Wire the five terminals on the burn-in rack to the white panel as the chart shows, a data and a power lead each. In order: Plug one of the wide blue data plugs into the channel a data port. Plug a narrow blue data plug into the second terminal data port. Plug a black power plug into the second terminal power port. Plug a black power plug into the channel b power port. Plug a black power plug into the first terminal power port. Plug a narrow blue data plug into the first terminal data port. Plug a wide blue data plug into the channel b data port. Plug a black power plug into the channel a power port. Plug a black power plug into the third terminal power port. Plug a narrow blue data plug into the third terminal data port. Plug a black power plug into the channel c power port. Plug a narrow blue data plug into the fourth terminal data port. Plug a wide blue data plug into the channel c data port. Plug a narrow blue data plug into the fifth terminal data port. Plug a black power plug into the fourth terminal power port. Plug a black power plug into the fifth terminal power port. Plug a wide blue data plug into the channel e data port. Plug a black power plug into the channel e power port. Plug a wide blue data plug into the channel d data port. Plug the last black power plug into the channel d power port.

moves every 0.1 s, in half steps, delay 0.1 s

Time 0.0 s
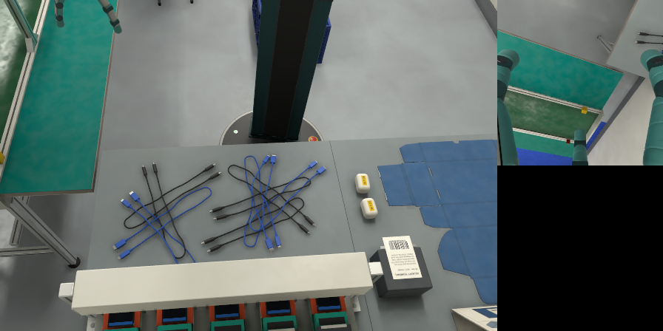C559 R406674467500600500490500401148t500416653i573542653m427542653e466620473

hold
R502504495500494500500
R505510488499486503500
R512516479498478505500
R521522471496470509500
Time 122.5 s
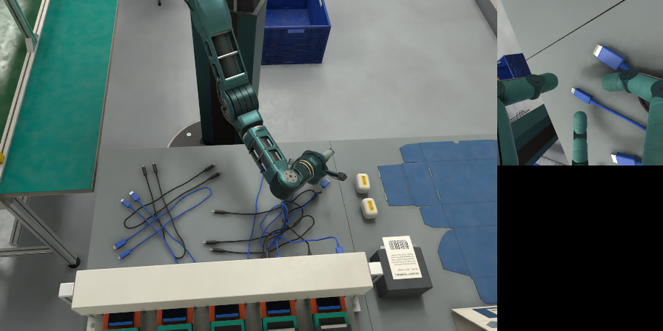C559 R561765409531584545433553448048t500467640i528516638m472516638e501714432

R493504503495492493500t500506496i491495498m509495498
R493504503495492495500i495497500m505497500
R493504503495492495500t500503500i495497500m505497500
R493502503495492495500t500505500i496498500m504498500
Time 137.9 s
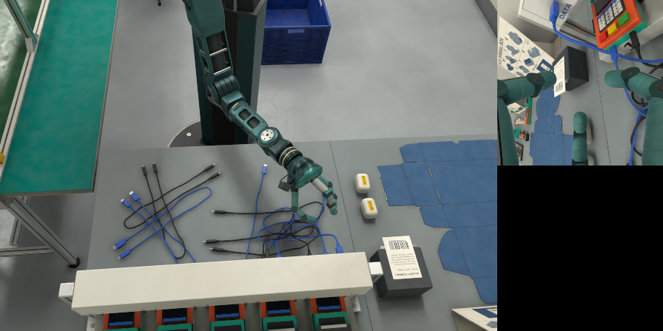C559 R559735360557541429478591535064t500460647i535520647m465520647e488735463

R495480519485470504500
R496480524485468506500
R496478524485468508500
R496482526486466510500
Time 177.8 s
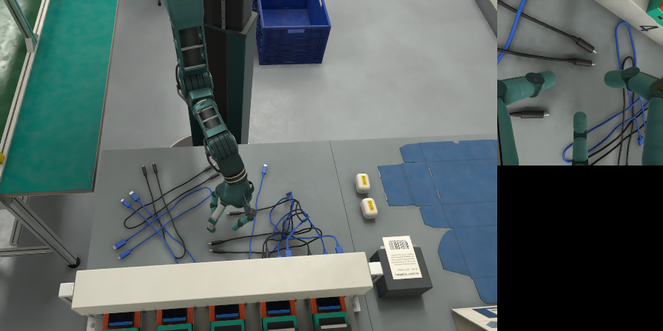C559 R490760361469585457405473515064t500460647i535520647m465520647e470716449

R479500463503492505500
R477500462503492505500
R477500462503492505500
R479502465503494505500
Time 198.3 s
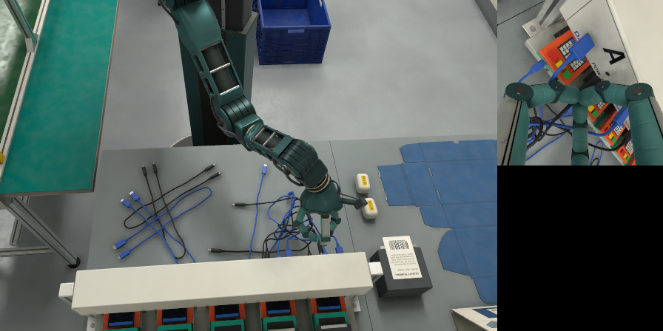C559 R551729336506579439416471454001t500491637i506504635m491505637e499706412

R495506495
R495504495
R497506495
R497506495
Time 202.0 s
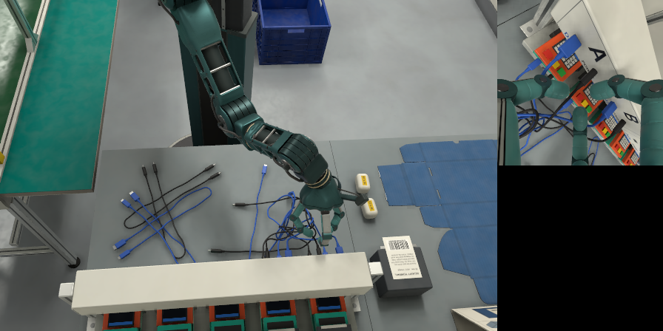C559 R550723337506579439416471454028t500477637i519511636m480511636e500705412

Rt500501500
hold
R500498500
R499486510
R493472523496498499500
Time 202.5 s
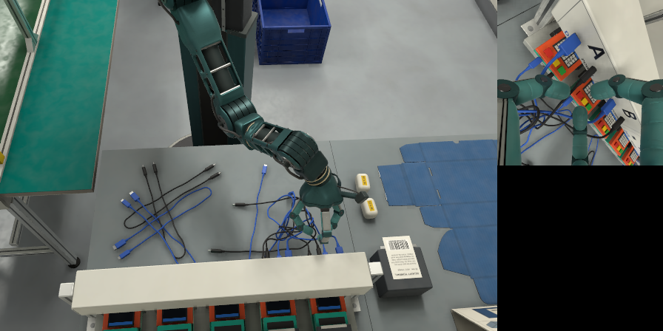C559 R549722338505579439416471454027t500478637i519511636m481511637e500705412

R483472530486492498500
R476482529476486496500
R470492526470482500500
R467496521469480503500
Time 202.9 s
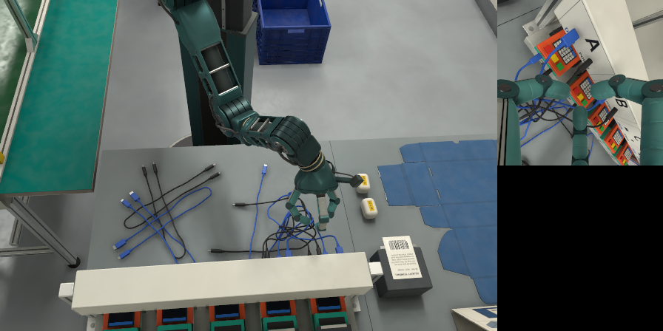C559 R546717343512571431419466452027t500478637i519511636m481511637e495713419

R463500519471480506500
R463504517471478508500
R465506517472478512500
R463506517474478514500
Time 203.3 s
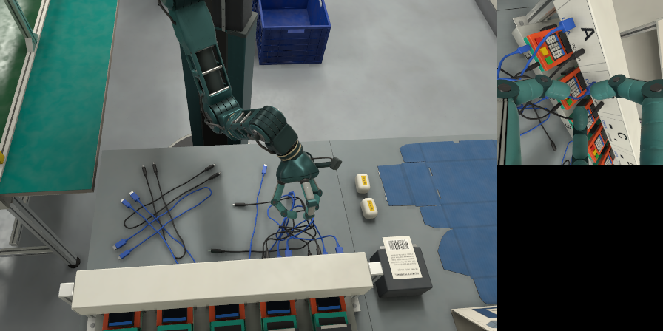C559 R539717347521555419430451449027t500478637i519511636m481511637e487721428

R465508515474478514500
R466508513473478516500
R468508511475480517500
R468508511477480519500
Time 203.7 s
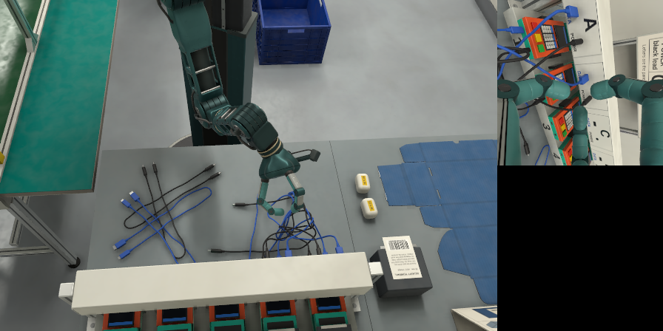C559 R531718350529541414445434449027t500478637i519511636m481511637e480726436

R466508511477478519500
R468506513477478519500
R468506511477478519500
R468508511477478521500
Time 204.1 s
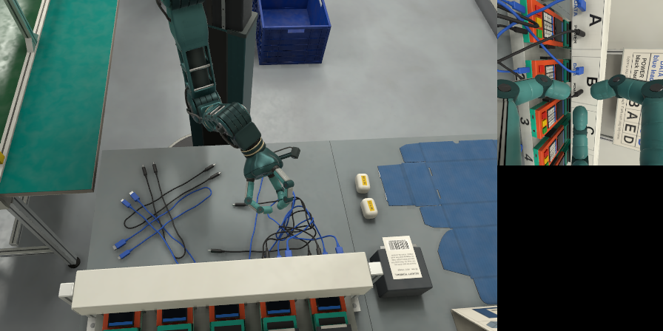C559 R525719353538531413463419455027t500478637i519511636m481511637e474729442

R470508512477480521500
R470506510479480521500
R470504510478480523500
R470506510480478523500
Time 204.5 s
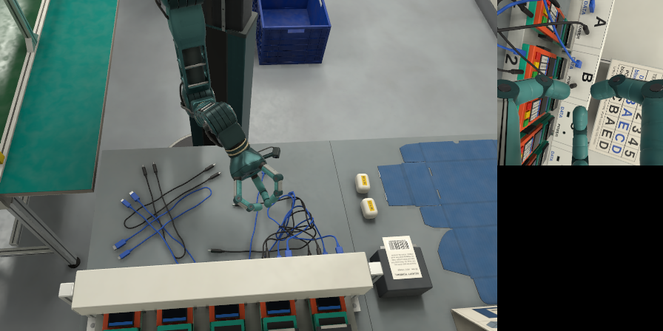C559 R519720355547524415481409463027t500478637i519511636m481511637e471730447

R470506510480478523500
R470506510480480523500
R472506510480480523500
R472506510480480523500
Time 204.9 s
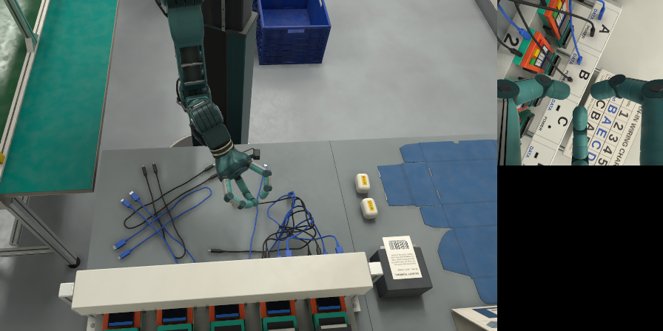C559 R513721357556521420502403476027t500478637i519511636m481511637e468731451

R470504510482480526500
R470504510482480526500
R472504510482478526500
R473506508482480526500
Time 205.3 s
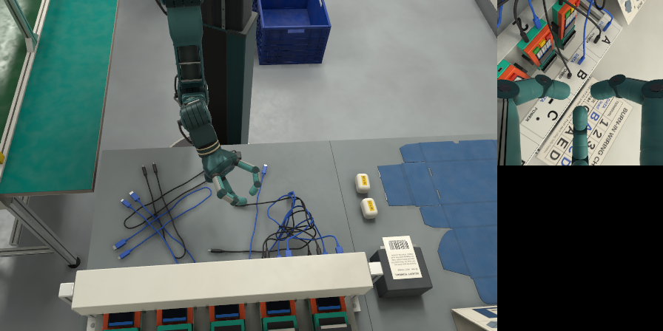C559 R506723360565522427526404494027t500478637i519511636m481511637e466732454

R473506508484480526500
R472504510484480526500
R472502510484480526500
R473504508484480526500
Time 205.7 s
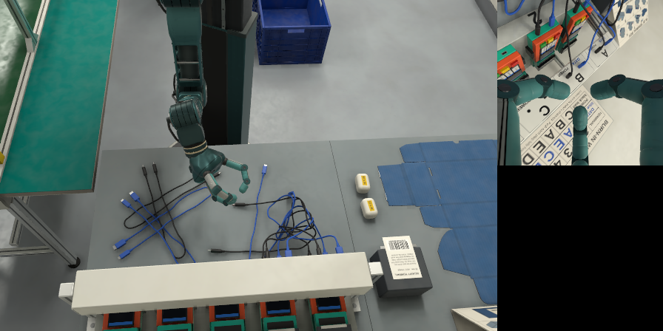C559 R500724363571527435543411511027t500478637i519511636m481511637e465732455

R474504508484480526500
R474504508486480528500
R473504508486480528500
R473504508486480528500
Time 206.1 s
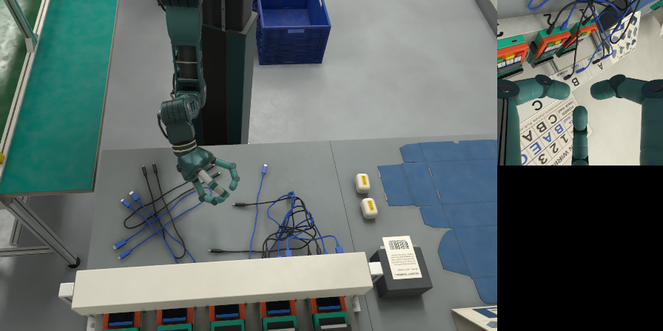C559 R495725365574535443558423528027t500478637i519511636m481511637e464732454

R473506508488478528500
R473508506488478528500
R473510504490478529500
R475510502492480529500
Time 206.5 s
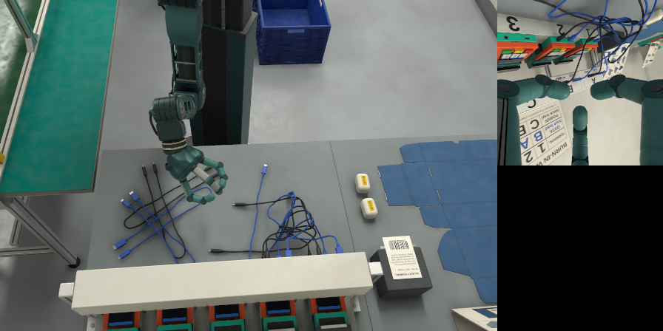C559 R489726366575544450565437542027t500478637i519511636m481511637e464732453

R476514498492478529500
R476516496494476529500
R477518493496476528500
R480520487498476526500
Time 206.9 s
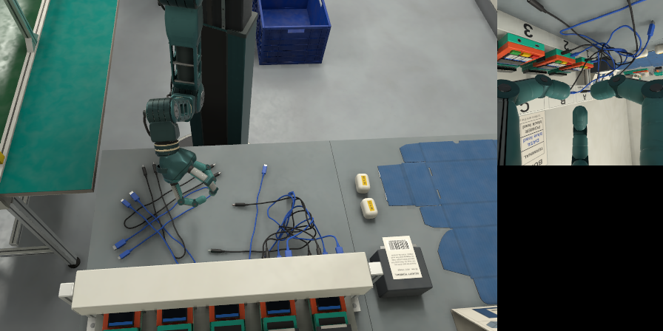C559 R483730366570559461569457559027t500478637i519511636m481511637e462731448

R484522484498474526500
R489524482500472524500
R493524479502472525500
R498524475505472523500
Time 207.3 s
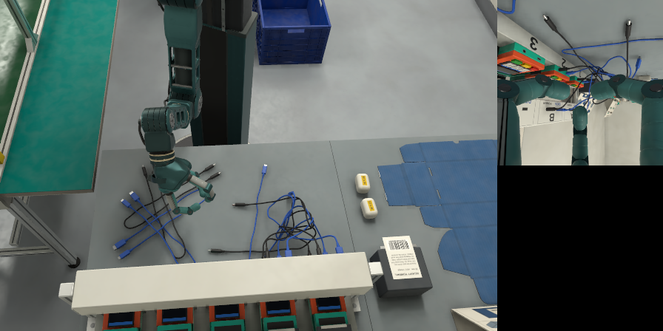C559 R480735363565572475562469572027t500478637i519511636m481511637e461729441

R500526474505470521500
R502528472507470519500
R503534464508476515500
R505544454506480513500
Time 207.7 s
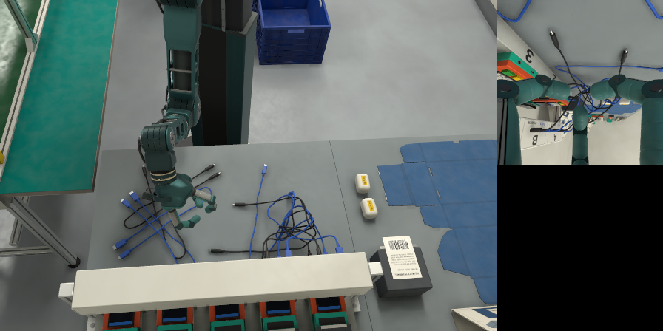C559 R480742358557582492549474583027t500478637i519511636m481511637e462726431

R504554446505488509500
R505558442
R506552448
R504540460
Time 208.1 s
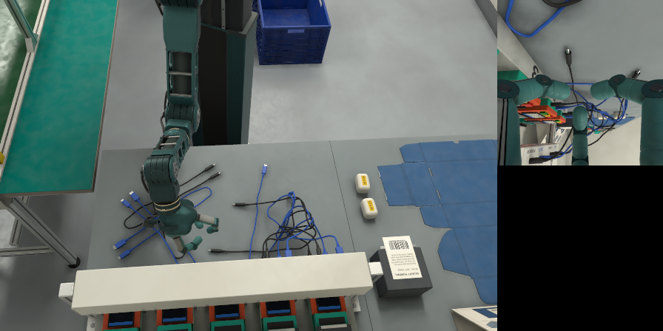C559 R480752348553585500544473586027t500478637i519511636m481511637e462723424

R502524476
hold
hold
hold
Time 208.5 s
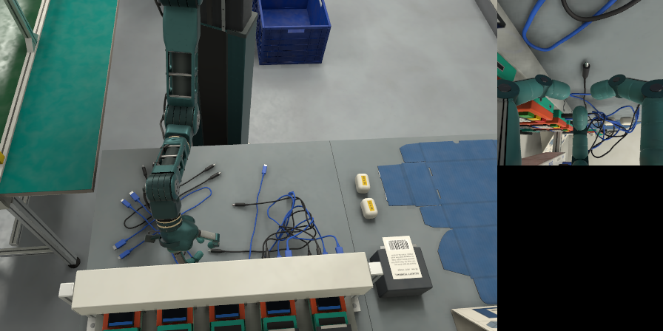C559 R481758342553585499544473586027t500478637i519511636m481511637e462721422

R514514504500502500500
R529528506500504500500
R539536510500506500500
R539536508498506500500
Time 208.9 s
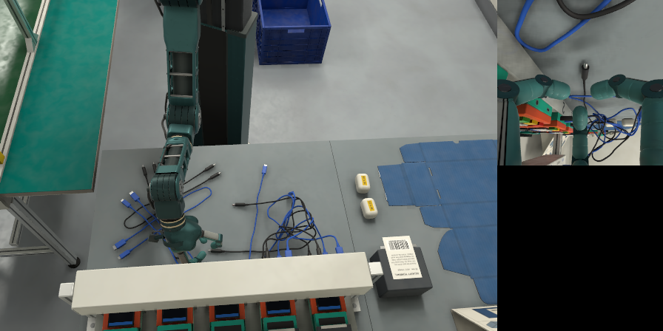C559 R485761343553585498546474585027t500478637i519511636m481511637e464723424

R531536507
R519534505
R510528501
R504522501
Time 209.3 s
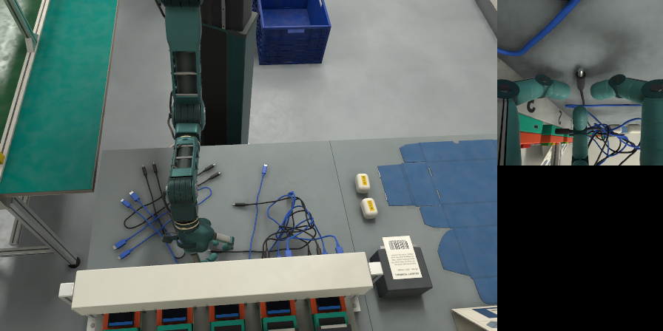C559 R491769344553585496547474584027t500478637i519511636m481511637e466724427

R502512500
hold
Ri500500501
hold
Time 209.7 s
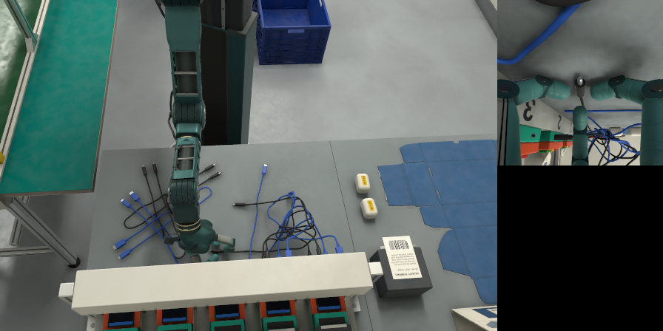C559 R491770344553585496548474584027t500478636i519511636m481511637e466724426

Rt500502500i499499501m503498500
Rt500505500i497498501m505497500
hold
Rt500504500i496498500m505497499
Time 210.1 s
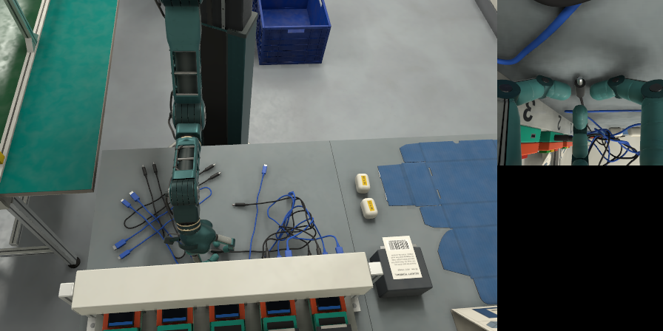C559 R491770344552585497548474584022t500482636i518510636m484509637e466724426

Rt500504500i496498500m505497500
Rt500504500i496498500
Rt500504500i496498500m504498500
Rt500504500i496498501m505497500
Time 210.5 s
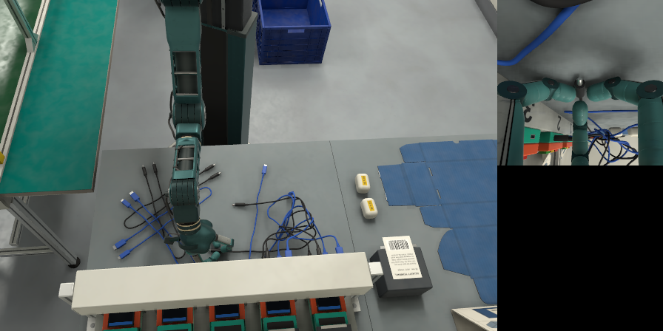C559 R491770344553585497548474584013t500486636i515508636m489507637e466724426

Rt500502500i499499501m505497500
Rt500499500i501500500m505497500
Rt500502498i497498498m502499498
Rt500504497i495497496m504498496
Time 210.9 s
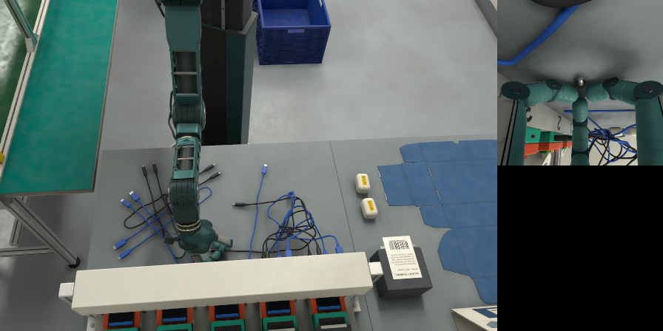C559 R491770344553585496548474584008t500488637i514508637m493504637e466724426

hold
Ri494497496
Rt500505497i493496496m504498497
Rm505497496
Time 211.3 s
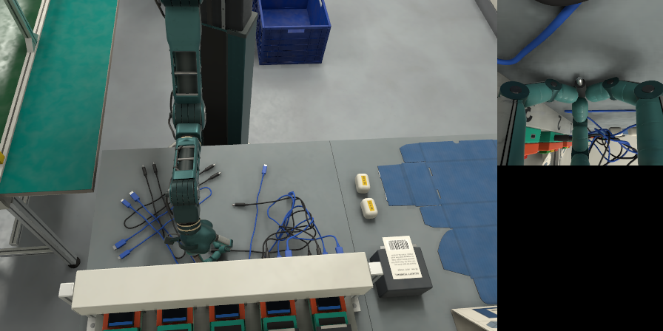C559 R491770344553585496548474584007t500488637i514508636m494504636e466724426

Rt500506496i492495495
hold
R500500502t500507495i491495494m506496495
R499492504i490494493m507496494
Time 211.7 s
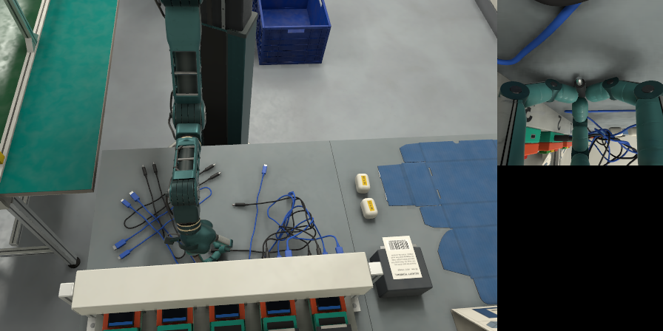C559 R491770344553585496548474584007t500488637i514508637m494504636e466724427

R499480506m507496495
R499468510t500506496i492495495m505497497
R501468518498496500500
R504472525494492499500i492495494
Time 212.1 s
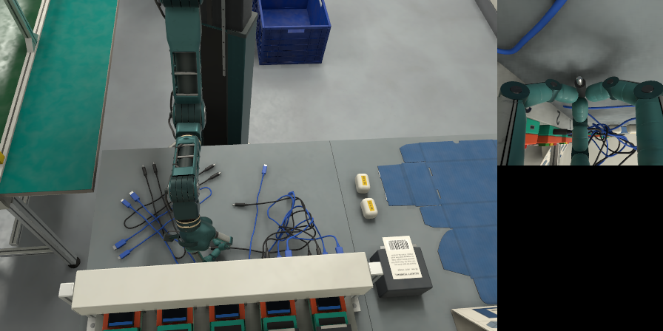C559 R491766346553585496547474584007t500488637i514508637m494503636e466725428

R505474533492484499500
R502474539492476501500
R496482542496472501500t500507495i491495493m505497496
R488492543500470502500t500506496i491495494
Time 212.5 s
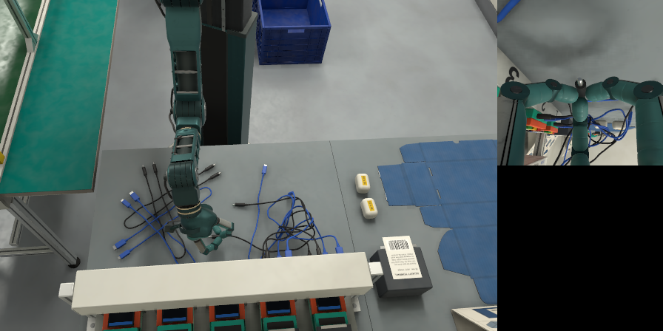C559 R492760353553585498536480591006t500488637i514508637m494503636e466727434

R480506539504474501500m504498497
R479516535508478499500
R477520529510484499500
R481518521508490499500
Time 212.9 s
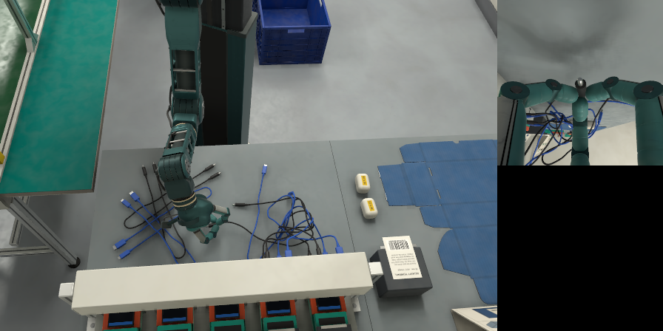C559 R488762362552585511519476595006t500488637i514508637m494503636e464728436

R488512512
R495504505502498500500
hold
hold
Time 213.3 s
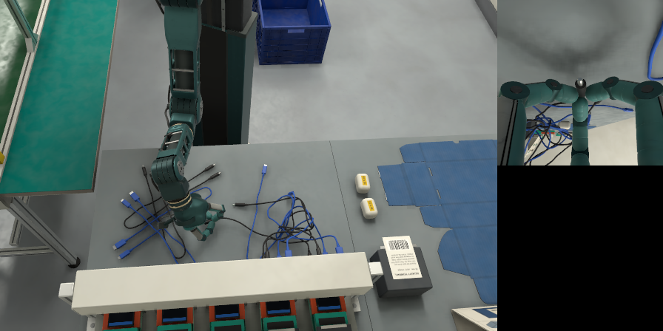C559 R485764365551584515516473595006t500488637i514508637m494503636e463728436

R487514494
R471526490
R469528489
R477522493
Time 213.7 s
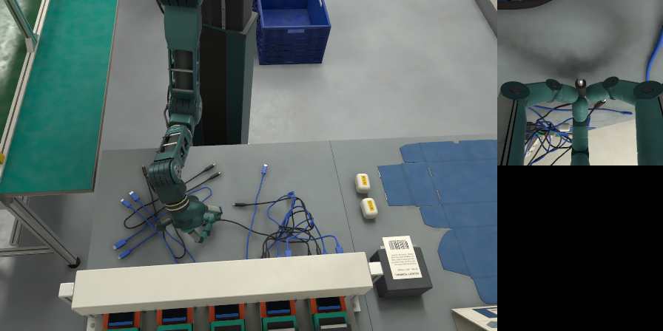C559 R482767363551584516516473595006t500488637i514508637m494503636e462727435

R488514496
R496508499
R500504500
hold
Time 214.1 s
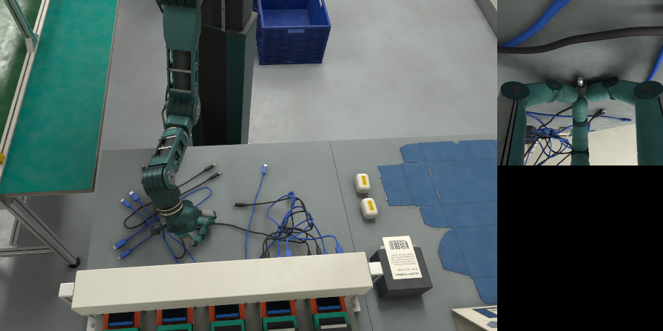C559 R480770363551584515516473595006t500488637i514508637m494503636e461727435

hold
Rt500504497i495496496m502499499
Rt500501500i499499500m501500500
Rt500499500i501500500m499500500
Rt500498500i502501500m498501500
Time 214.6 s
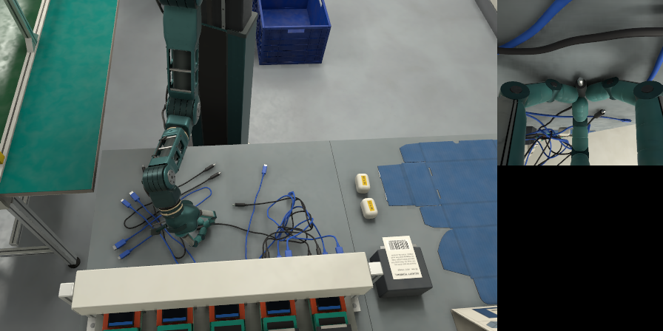C559 R480770363551585515516473595006t500488637i514508637m494503636e461727435

Rt500497500i503501500m497502500
Rt500497500i503502500m497502500
Rt500493500i508505500m491505500
Rt500493499i510506500m489506500
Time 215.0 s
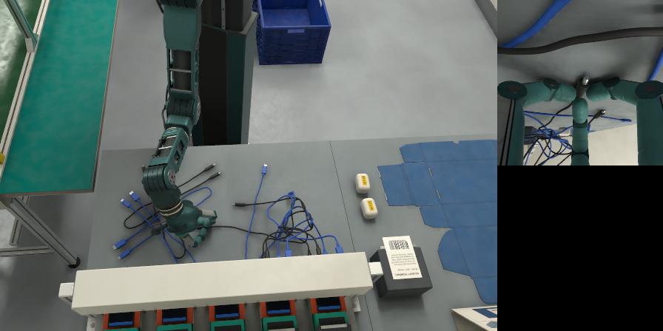C559 R480770363551585515516473595012t500485637i515509636m491505636e461727435

Ri510506500
Ri508505501
Rt500499500
hold
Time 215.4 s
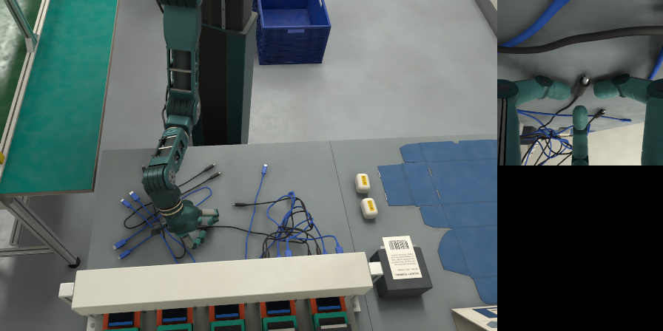C559 R480770363551585515516473595031t500478636i524514635m481511636e461727435

hold
R500496502i503502502
R498486502
R494468499i500500501
R487456494i496497500
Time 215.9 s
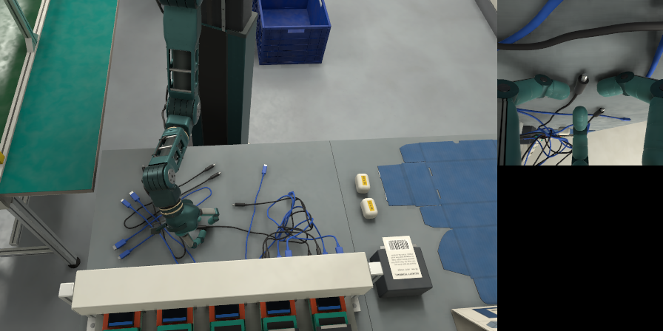C559 R479768363551585515516473595033t500478636i526515637m481511636e461727435

R472458486i494496499
R461466480500500500500i494496499
R457468475
R464474481i498499500
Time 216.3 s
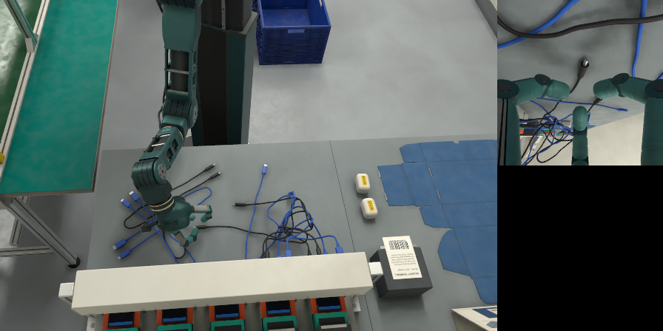C559 R473759360551585515516474595029t500478636i520512636m481511636e458725429

R479486491
hold
hold
R501480506500502500500t500501500i499499500m501499500
